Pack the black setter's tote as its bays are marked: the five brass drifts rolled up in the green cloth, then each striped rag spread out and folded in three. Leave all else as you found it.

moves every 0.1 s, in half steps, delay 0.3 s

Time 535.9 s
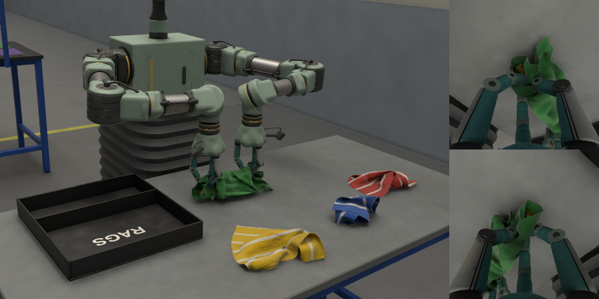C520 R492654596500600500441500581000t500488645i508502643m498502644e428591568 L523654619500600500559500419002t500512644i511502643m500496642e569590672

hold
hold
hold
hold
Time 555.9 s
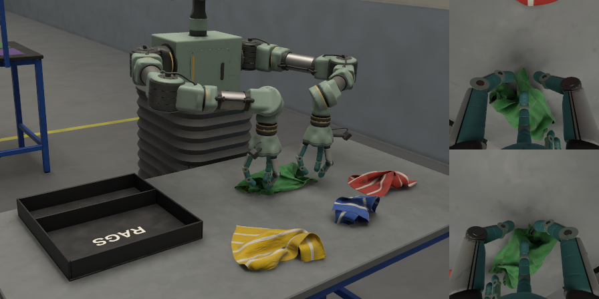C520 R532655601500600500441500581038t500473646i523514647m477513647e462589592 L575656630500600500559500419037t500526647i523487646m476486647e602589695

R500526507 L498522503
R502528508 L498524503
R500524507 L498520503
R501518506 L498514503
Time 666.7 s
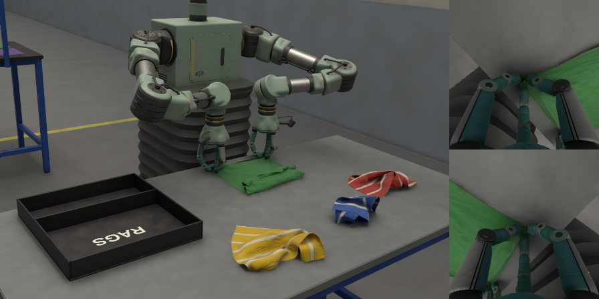C520 R496663646501600500441501580011t500487646i512507646m489507646e452596592 L539663682500600500559499419012t500512646i512493646m487492646e604596705

Rt500504500i496498500m504498500 L498504503i495503500m504503500
Rt500505500i495497500m505497500 Li495503500m505503500
Rt500501499i494497499m506497499 Li494502500
Rt500501499i494497499m502499499 Li494503499
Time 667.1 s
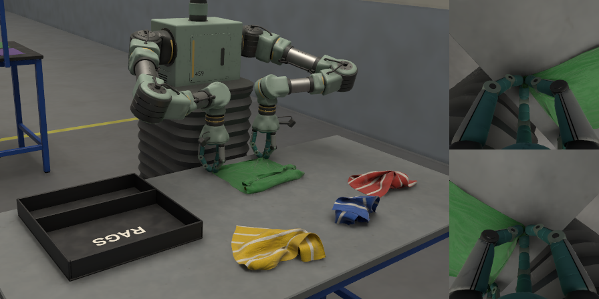C520 R496663646501600500441501581004t500490647i509505647m492505647e453595592 L539663682500600500559500419006t500512646i509496647m490495647e604596705

Rt500508497i491495495m509495495 Li495502499m502500499
Rt500518491i479489485m521489485 L500504500t500491496i485507491m515507491
Rt500526484i470484474m531483474 Lt500481490i475513480m526513481
R497504501t500527482i468482471m533481471 Lt500475484i468517470m534518471
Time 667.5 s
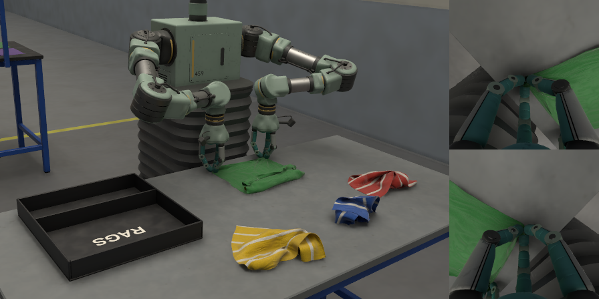C520 R495663647500600500441501580003t500489647i508503648m492504648e453595592 L539663682500600500559500419005t500514646i507497648m490496648e604595705

Lt500477485i468517471m534517472
Ri469482472 Lt500478486
L499504502
Li469513473
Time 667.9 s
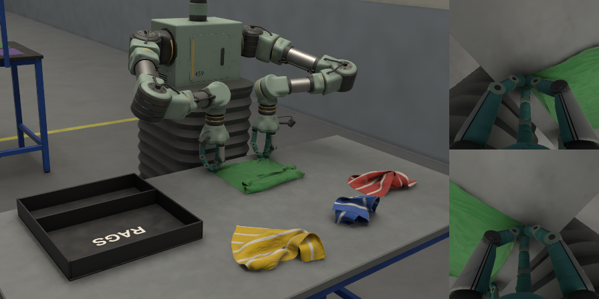C520 R496663647500600500441500580001t500491647i506504647m493504648e453595592 L539663682500600500559500419002t500511645i506499647m490497647e604596705

R498504499
L499504502
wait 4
L500504500
hold
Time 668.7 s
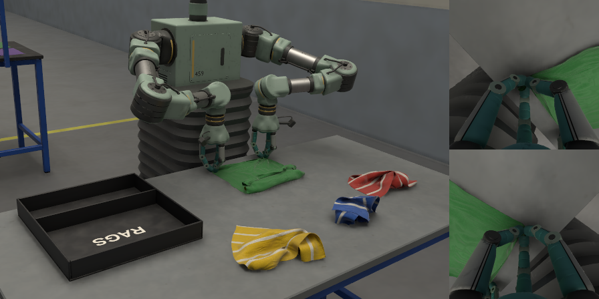C520 R496663647500600500441500580001t500491647i506504647m493504648e452595592 L539663682500600500559500419000t500508644i506501646m491496647e604596705

R498504499
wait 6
R499504497 L500502500
R501500496 L501500498
R502494494 L502494497
R503488492 L504488493
R505480492 L505480492
R505474492 L505474492
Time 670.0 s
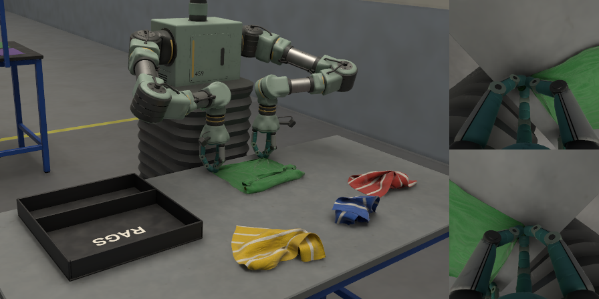C520 R496663646500600500440500580001t500491647i506504647m493504648e452595592 L540663682500600500559500419000t500508644i506501646m492496647e604595705

R507470493 L505470492
R508470491 L507468490
R509468489 L508468488
R508470488 L508470488
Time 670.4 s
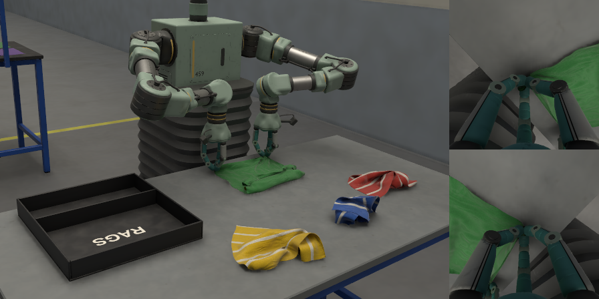C520 R497660644500600500441500581001t500491647i506504647m493504648e452593592 L541660680500600500559500419000t500508644i506501646m491496647e605594705

R507472490500502500500 L507474490
R505476492 L505476492
R503482495 L503482495
R501488498 L502486497
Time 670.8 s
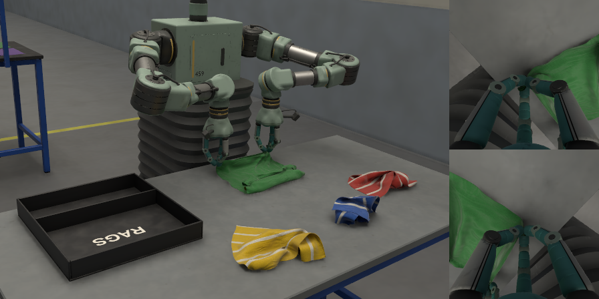C520 R498656643500600500441500581001t500491647i506504647m493504648e452590591 L542656678500600500559500419000t500508644i506501646m491496647e605590705

R500492500
hold
hold
hold
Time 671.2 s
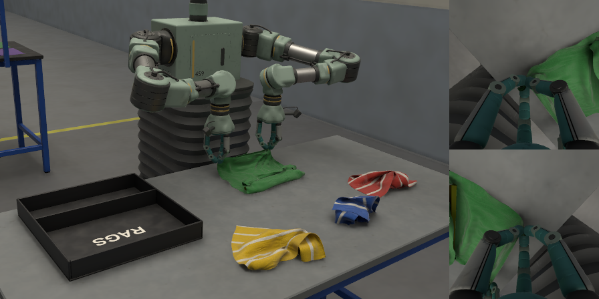C520 R499653641500600500441500581001t500491647i506504647m493504648e452588591 L543653677500600500559500419000t500508644i506501646m491496647e606587705

R501494498 L500494500
R503490495 L502490497
R509482489 L507482490
R513474484 L511474483
R517464478 L515466477
R520460473 L520460473
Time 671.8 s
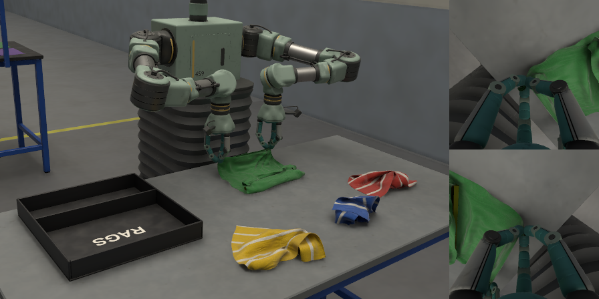C520 R500652641500600500441500581001t500491647i506504647m493504648e452587591 L543652676500600500559500419000t500508644i506501646m491496647e606587705

R521456471 L522456469
R522454469 L523454468498500499500
R523456468499498502500 L522456466
R525458466 L523458465
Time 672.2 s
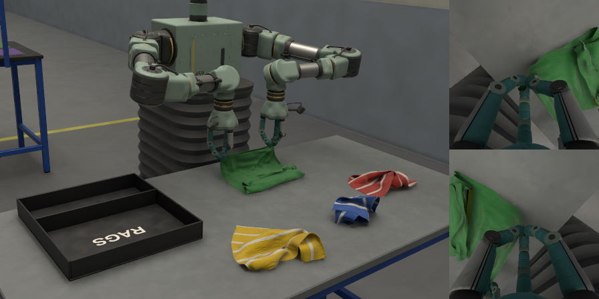C520 R502648638500600500441500581000t500491647i506504647m493504648e451583590 L545648673500600500559500419000t500508644i506501646m491496647e607583705

R527462463 L526462464
R528466461500500500500 L528466461
R530470457 L529470459
R530474457 L530474457
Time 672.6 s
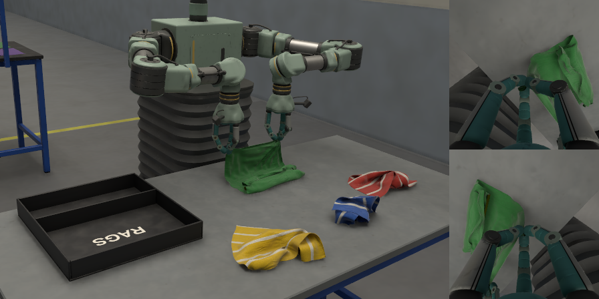C520 R506641632500600500441500581000t500491647i506504647m493504648e451577590 L550641667501600500559500419000t500508644i506501646m491496647e607577706

R531476456 L531476456
R531478456 L533478457
R531480456 L533480457
R531482456 L533482457
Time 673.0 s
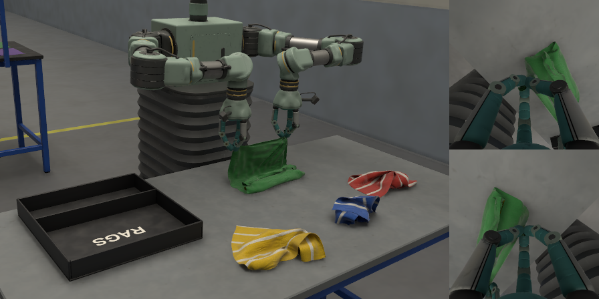C520 R511636625499600500441500581000t500491647i506504647m493504648e451573590 L554636660501600500559500419000t500508644i506501646m491496647e607573706

R532486454 L532486454
R532490454 L532490454
R532496454 L535496454
R532502454 L534502455
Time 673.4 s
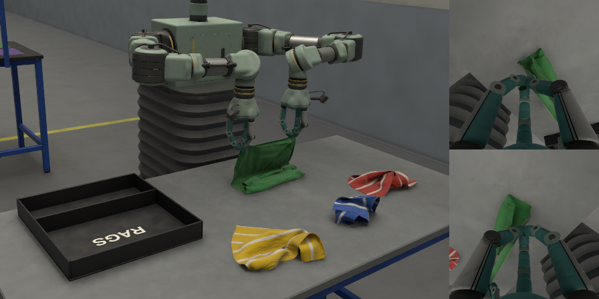C520 R517633617499600500441500581000t500491647i506504647m493504648e453569590 L561633652501600500559500419000t500508644i506501646m491496647e606570704

R532508454 L534508455
R531514456 L531512456
R531516456 L533516457
R531520456 L530518457
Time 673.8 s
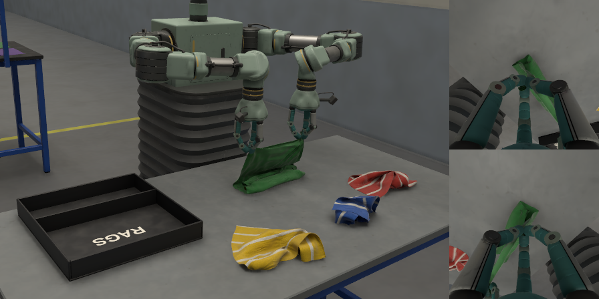C520 R523633609499600500441500581000t500491647i506504647m493504648e456569591 L566633644501600500559500419000t500508644i506501646m491496647e605569702

R530522457 L532522459
R529526459 L531524460
R528528461 L530528462
R526532464 L526532464497500501500
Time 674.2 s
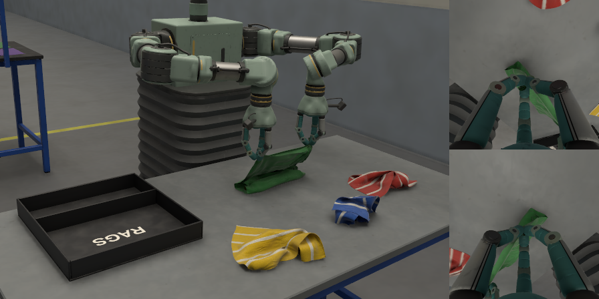C520 R528636601499600500441500581000t500491647i506504647m493504648e460571592 L572636637500600500559500419000t500508644i506501646m491496647e603571699

R523536468 L525538469
R522540469 L523540472
R521542471 L522542474
R521544471 L522544474
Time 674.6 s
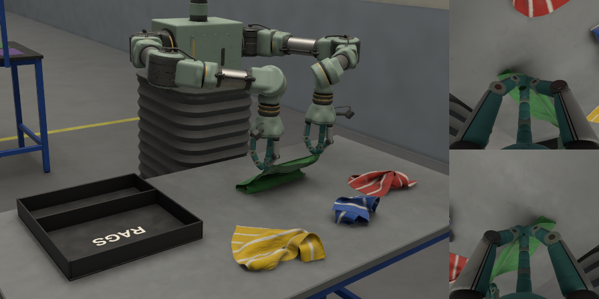C520 R533641595499600500441500581001t500491647i506504647m493504648e464574593 L577641630500600500559500419000t500508644i506501646m491496647e602574696

R516540475 L518540476
R516534479 L516536479
R511526483 L511526486
R507518490 L508516491
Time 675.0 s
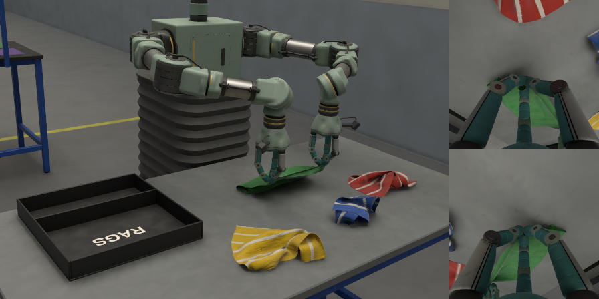C520 R536648590499600500441500581001t500491647i506504647m493504648e467577594 L580647626500600499559500419000t500508644i506501646m491496647e600577693

R503508495
L501502498
hold
L499498502
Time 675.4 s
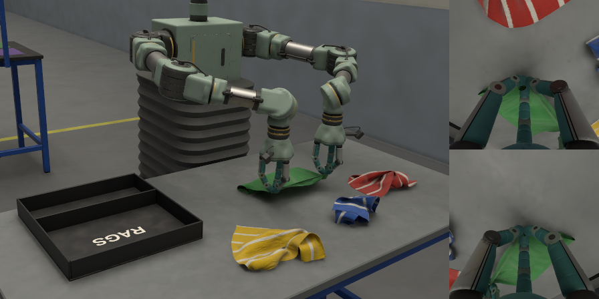C520 R539653587499600500441500581001t500491647i506504647m493504648e470581595 L583652623500600499559499419000t500508644i506501646m491496647e599581691

hold
hold
hold
hold
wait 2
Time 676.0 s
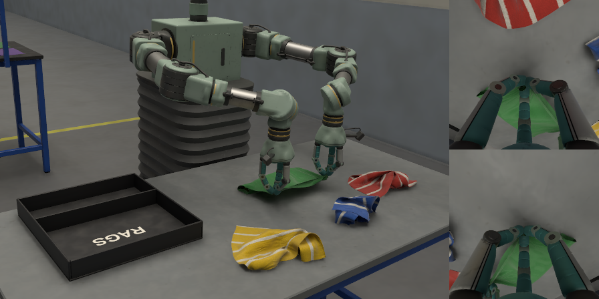C520 R539653587500600500441500581001t500491647i506504647m493504648e470581595 L583653622500600499559499419000t500508644i506501646m491496647e598581691

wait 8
R500498500 L499498502
L500498500
R502500497 L501500498
R503500495 L503502495
R505502492 L506502494
R507502490 L507504493501500498500
R508504488 L507504493
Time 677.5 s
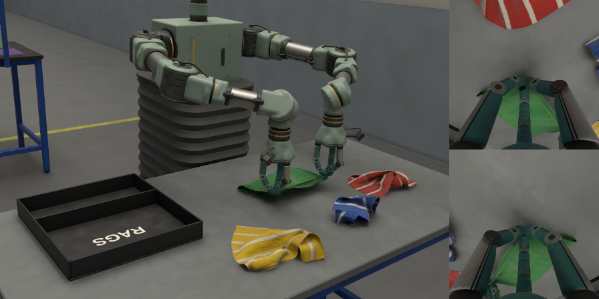C520 R540654586500600500441500581001t500491647i506504647m493504648e470581595 L583653622500600499559499419000t500508644i506501646m492496647e598581691

R508502488 L507504493
R508502488 L507502493
R507502490 L506502494500500500500
R504500493 L503502495
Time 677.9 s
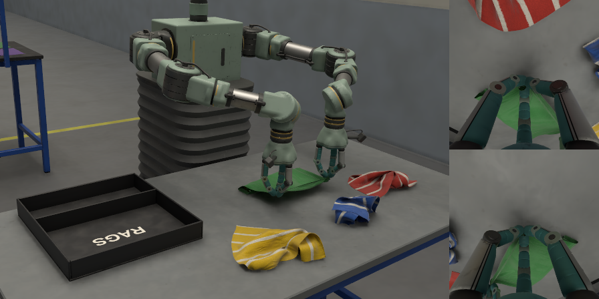C520 R541654584500600500441500581001t500491647i506504647m493504648e472582596 L584654621500600500559499419000t500508644i506501646m492496647e597582689

R502500497
R501498498
L502498501
hold
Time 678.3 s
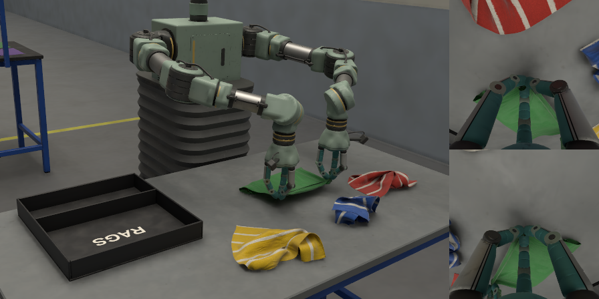C520 R542655582500600500441500581001t500491647i506504647m493504648e474582597 L585655619500600500559500419000t500508644i506501646m491496647e596582688

hold
hold
hold
hold
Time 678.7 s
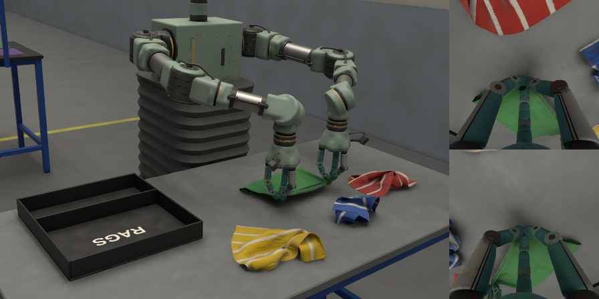C520 R543655582500600500441500581000t500491647i506504647m493504648e475582597 L586655619500600500559500419000t500508644i506501646m491496647e596582688

hold
L498498503
R498500503 L498500503
R498506503501500498500 L498504503
R498510503 L497510501
R496514502 L497514501
R498516503 L497518501502500501500
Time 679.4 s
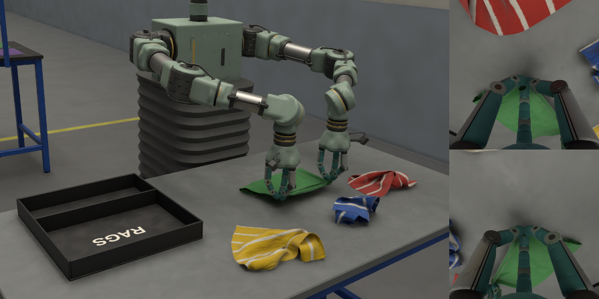C520 R543655582500600500441500581000t500491647i506504647m493504648e475582597 L586655619500600500559500419000t500508644i506501646m491496647e596582688

R498516503 L496516502
R498514503 L498514503
R498510503 L498510503
R498506503 L499506502
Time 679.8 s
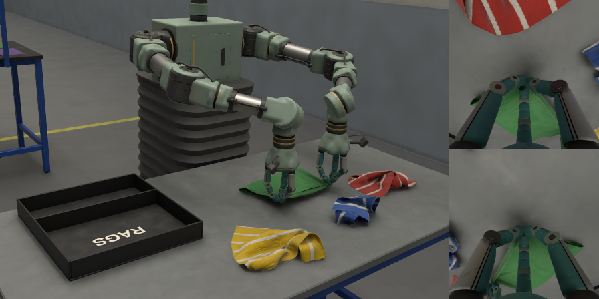C520 R543658582500600500441500581000t500491647i506504647m493504648e474584597 L585658619500600500559500419000t500508644i506501646m492496647e596584688

hold
hold
hold
L498498503
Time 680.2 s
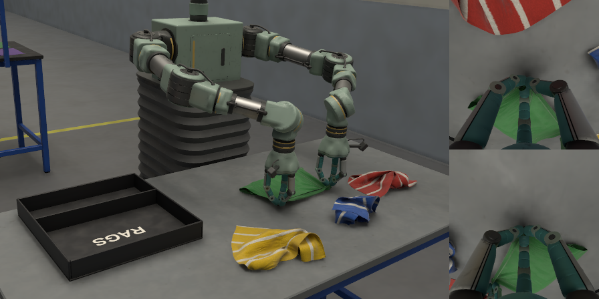C520 R543660582500600500441500581000t500491647i506504647m493504648e475586598 L585660619500600501559501419000t500508644i506501646m492496647e595585687

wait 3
R497498501 L499498502
Rt500526483i470483473m532482472 Lt500481488i469514474m531517474
R497498498t500518489i479488483m523487482 L502498501t500487493i478509484m523512483
R498498496500502500500t500504496i495497494m506496494 L503498499t500499500i496498496m506503495
R496498495t500495499i506503499m495503499 L504498501t500506502i506493500m496497499
R496498495t500496500i505503500m496502499 L506498502t500508503i508491500m494496500
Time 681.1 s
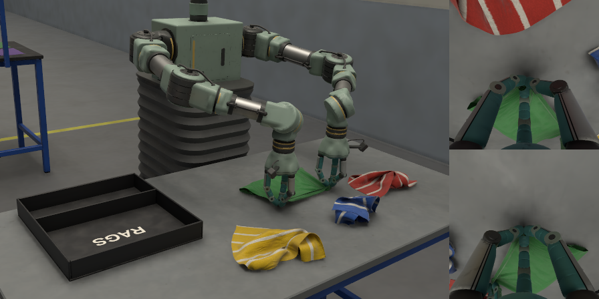C520 R543660582500600500441500580001t500491647i506504647m493504648e475586598 L585661619500600501559501419000t500508644i506501646m492496647e595586687

R494498494t500490501i510506501m491505500 L506498502t500511503i511489501m492495500
R496498495t500493501i507504501 L506496502t500507501i507494500
R496496495t500492500i507504500m493504500 L506496502t500506500i506496500m494497500
R494494491t500496500 L511494502i504498500m496498500
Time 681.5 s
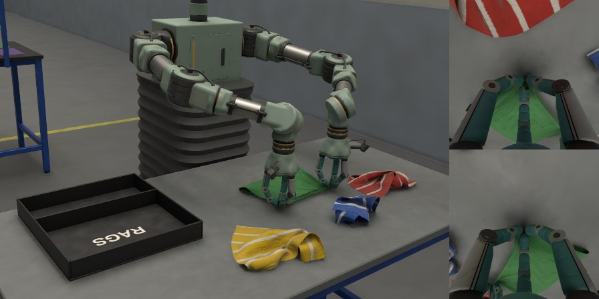C520 R542661581500600500441500581011t500486646i512507646m488507646e475586598 L587661619500600501559501419015t500516647i513493646m487492646e595586687

R485484483t500495500i505503500m495503501 L523486505t500505500i504498501m496498501
R473476475t500495500i505503500m495503500 L530476512t500505500i505498501m495497501
R463468480t500494500i505503500m495503500 L527468525498500499500t500505500i505498500m495497500
R455464492t500495500i504503500m496502500 L518464535t500504500i504498500
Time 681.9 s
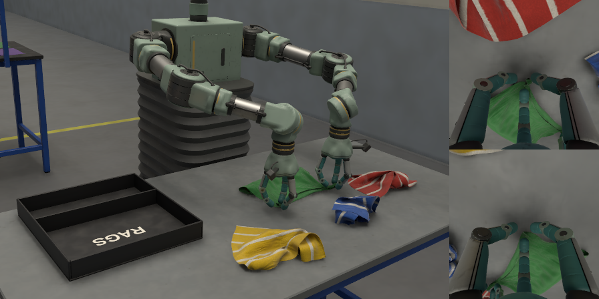C520 R542660580500600501441500581026t500479647i518510646m482511646e475586598 L588660619500600501559501419027t500522647i519489646m481489646e595586687

R451462502t500495500i505503500m495502500 L508462543t500505500i504497500m496498500
R448462507t500495500i505503500m495503500 L504462545t500504500i504497500m496498500
R449464509t500495500i505502500m495503500 L500462548t500505500i505497500m495497500
R449468512t500495500i505502500m495503500 L499468549t500504500i504498500m496497500
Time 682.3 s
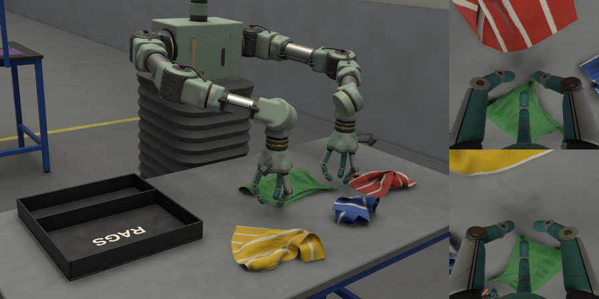C520 R536656577500600500441500581039t500472647i523514646m477514646e470583595 L592656622500600500559500419038t500528647i524487647m477486647e598583691

R450474515t500495500i504502500m496503500 L494474549t500505500i505497500m495497500
R452478519t500495500i505503500m495503500 L493478548t500504500i504498500
R454484523t500495500i505503500m495503500 L487484546t500506500i505497500m494497500
R458490525t500495500i505503500m495502500 L485490545m496498500
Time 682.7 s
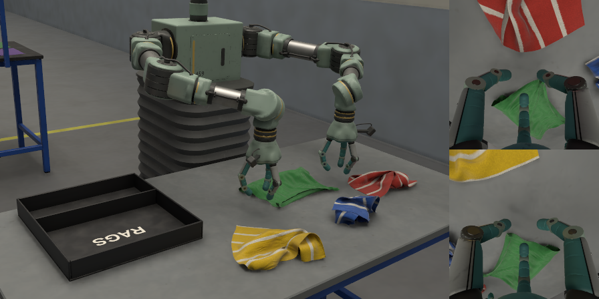C520 R528651578500600500441500581051t500466647i529516646m471517646e461579592 L593651630500600500559499419050t500533647i529483647m472483647e603579698

R458494528t500494500i505503500m495503500 L482494546t500507500i506497500m494497500
R458496528t500495500i504503500m496502500 L481496545t500504500i504498500m496498500
R458496528t500494500i505503500m495503500 L479496544t500506500i506497500m494496500
R458496528i505503500m495503500 L479498544m496497500
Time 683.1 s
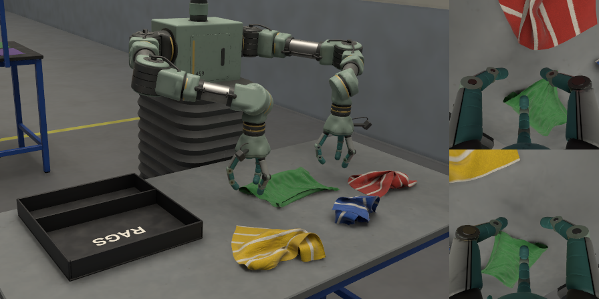C520 R521649581500600500441500581064t500460647i535520647m465520646e452577590 L591649637500600500559499419062t500539647i533480647m466481647e606577704

R461498527t500495500i505503500m495503500 L481498540t500506500i506497500m495497500
R468498524t500496500i504502500m496503500 L484498535m496498500
R476498518m497502500 L487498527t500504500i504498500m496498500
R484498513 L491498518
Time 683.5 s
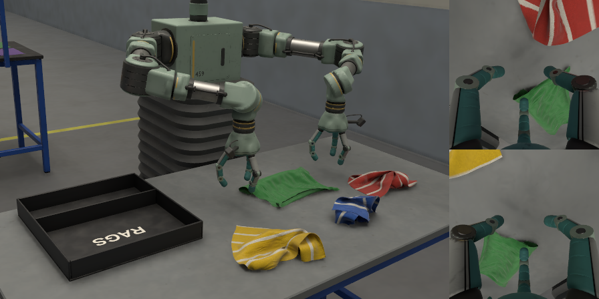C520 R515648585500600500441500581076t500454647i540523647m460523646e445577589 L588648644500600500559499419075t500546647i539478647m461477647e609577710

Ri501501500 L495498511i501499500
R495498504
hold
hold
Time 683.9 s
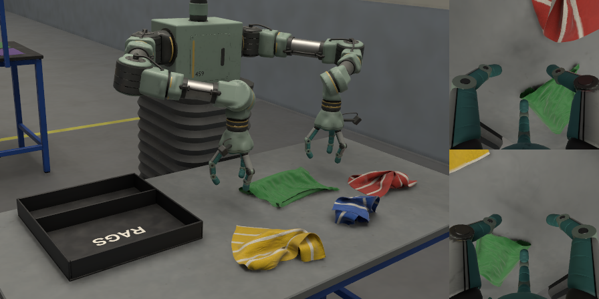C520 R511648588500600500441500581083t500450647i543524647m457525646e441577589 L586648648500600500559500419083t500550647i543475647m457475647e610577713

hold
R499498504 L496498502
R499500509t500498500i501501500m499501500 L493500503t500501500i501499500m499499500
R502504516500498500500 L486504503
R504508524t500497500i503501500m497501500 L479508503500498500500t500503500i503498500m498499500
R506512530499496502500m498501500 L473512504i502499500m498499500
R508514536t500497500i503501500m497501500 L471514505500496500500t500503500i503498500m497499500
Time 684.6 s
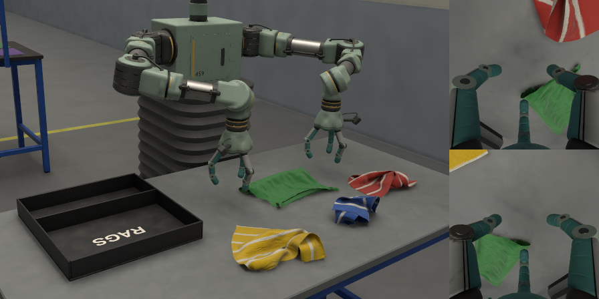C520 R511649589500600500441500581085t500449647i543525647m456525646e441577589 L586649648500600500559500419085t500550647i543475647m456475647e610578713

R510514540500496500500i502501500m498501500 L468514505i502499500m498499500
R509516542500496500500t500497500i503502500m497502500 L465514506t500503500i503499500m497498500
R509516542m498501500 L463514505500498500500i502499500
R509516542498496499500t500497500i503502500m497502500 L463516505500496500500t500503500i503498500m497498500
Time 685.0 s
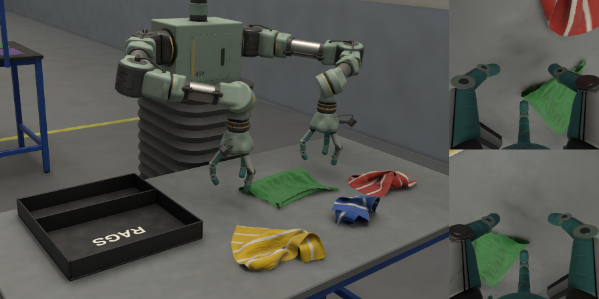C520 R512651592500600500440500580090t500447647i546526647m454526646e442578589 L582651648500600500560500420089t500553647i545474647m455474647e610579712

R508518539m498501500 L466518504
R509520537500496500500i501501500 L469520504500496500500
R509526530 L471526500
R510530525 L474530500
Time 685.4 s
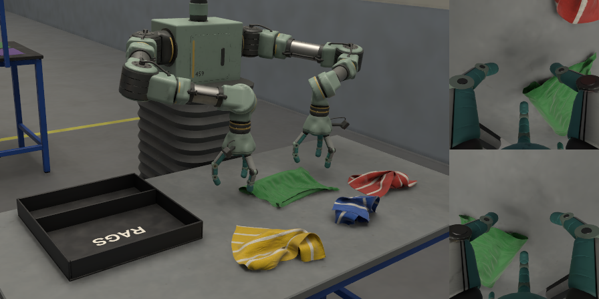C520 R514654600500600500438500579097t500443647i549528647m451528647e446581589 L576654649500600500562500421096t500556647i549472647m451472647e609582710

R508530517 L478530497
R508528513 L483528496
R506520509 L489522498
R505514508 L491514499
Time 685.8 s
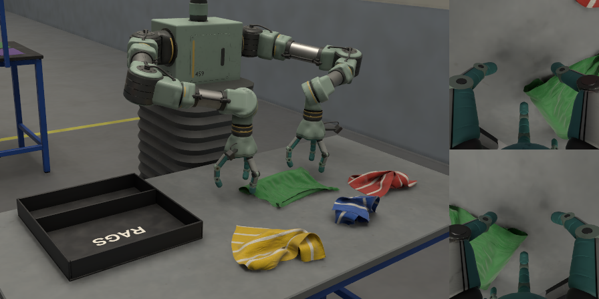C520 R515658604500600500437500578098t500443647i549529647m451528647e448584590 L572658649500600500563500422098t500557647i550471647m451471647e608585708

hold
hold
hold
L499498502
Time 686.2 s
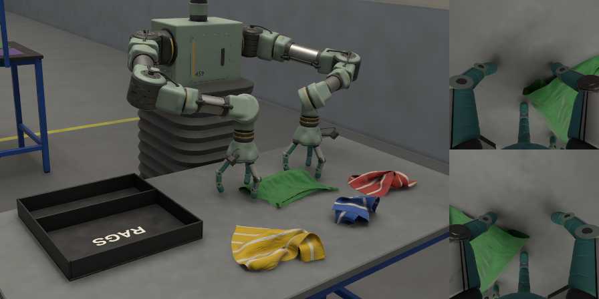C520 R516662605500600500437500578098t500443647i549529647m451528647e450587590 L570662648500600500563500422098t500557647i550471647m451471647e606588706

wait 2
R499498502
R499500502 L499500502
hold
R499500502
R499500502 L499500502
R497500501 L499500502
